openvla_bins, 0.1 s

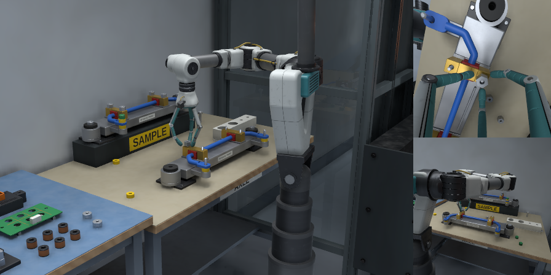R -72 19 2178, 0 95 32, -71 -23 67, 38, tips 0 -25 199, 22 13 200, -22 13 200. Base. Camera 1648, 0 -95 -32

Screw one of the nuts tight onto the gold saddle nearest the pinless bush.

128 128 128 128 99 118 54 128 130 128 127 126 128 130 127 128 128 128 128
